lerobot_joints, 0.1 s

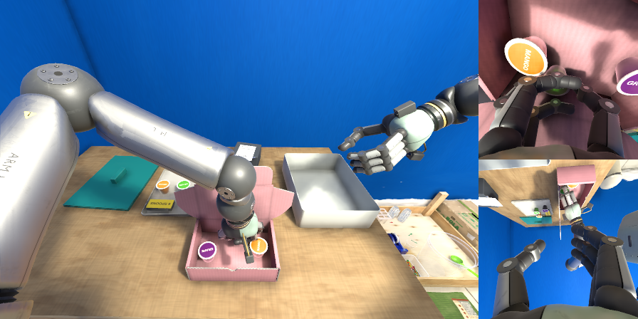R joints 135 52 -130 91 -31 70 -24, 549 -183 306, -13 81 -57, -99 -17 -1, 42, tips 0 -31 145, 23 29 147, 0 29 147, -23 29 147. L joints 115 19 -115 124 -67 -7 122, 472 62 39, 31 -1 -95, -32 94 -11, 56, tips 0 31 145, 23 18 116, 0 -42 147, -23 19 115. Torso joints 673. Base. Camera 142 13 556, 80 13 -59, 17 -99 0
{"right_j1.pos": 134.8, "right_j2.pos": 52.3, "right_j3.pos": -130.2, "right_j4.pos": 90.7, "right_j5.pos": -30.6, "right_j6.pos": 69.9, "right_j7.pos": -23.8, "right_grip.pos": 33, "right_thumb_x.pos": 0.0, "right_thumb_y.pos": -30.6, "right_thumb_z.pos": 144.8, "right_index_x.pos": 23.0, "right_index_y.pos": 29.1, "right_index_z.pos": 146.8, "right_middle_x.pos": 0.0, "right_middle_y.pos": 29.1, "right_middle_z.pos": 146.8, "right_ring_x.pos": -23.0, "right_ring_y.pos": 29.1, "right_ring_z.pos": 146.8, "left_j1.pos": 114.8, "left_j2.pos": 18.6, "left_j3.pos": -115.4, "left_j4.pos": 123.8, "left_j5.pos": -66.5, "left_j6.pos": -7.3, "left_j7.pos": 122.1, "left_grip.pos": 44, "left_thumb_x.pos": 0.0, "left_thumb_y.pos": 30.9, "left_thumb_z.pos": 144.6, "left_index_x.pos": 23.0, "left_index_y.pos": 18.4, "left_index_z.pos": 115.9, "left_middle_x.pos": 0.0, "left_middle_y.pos": -42.4, "left_middle_z.pos": 147.1, "left_ring_x.pos": -23.0, "left_ring_y.pos": 18.8, "left_ring_z.pos": 115.5, "t1.pos": 673.2, "forward.pos": 0.0, "left.pos": 0.0, "turn_left.pos": 0.0}

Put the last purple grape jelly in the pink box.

{"right_j1.pos": 134.8, "right_j2.pos": 52.3, "right_j3.pos": -130.2, "right_j4.pos": 90.7, "right_j5.pos": -30.6, "right_j6.pos": 69.9, "right_j7.pos": -23.8, "right_grip.pos": 33, "right_thumb_x.pos": 0.0, "right_thumb_y.pos": -30.9, "right_thumb_z.pos": 144.7, "right_index_x.pos": 23.0, "right_index_y.pos": 29.2, "right_index_z.pos": 146.4, "right_middle_x.pos": 0.0, "right_middle_y.pos": 29.2, "right_middle_z.pos": 146.4, "right_ring_x.pos": -23.0, "right_ring_y.pos": 29.2, "right_ring_z.pos": 146.4, "left_j1.pos": 114.8, "left_j2.pos": 18.6, "left_j3.pos": -115.4, "left_j4.pos": 123.8, "left_j5.pos": -66.5, "left_j6.pos": -7.3, "left_j7.pos": 122.1, "left_grip.pos": 47, "left_thumb_x.pos": 0.0, "left_thumb_y.pos": 33.9, "left_thumb_z.pos": 144.6, "left_index_x.pos": 23.0, "left_index_y.pos": 18.6, "left_index_z.pos": 115.7, "left_middle_x.pos": 0.0, "left_middle_y.pos": -43.2, "left_middle_z.pos": 147.1, "left_ring_x.pos": -23.0, "left_ring_y.pos": 18.9, "left_ring_z.pos": 115.5, "t1.pos": 673.2, "forward.pos": 0.1, "left.pos": 0.0, "turn_left.pos": 0.0}
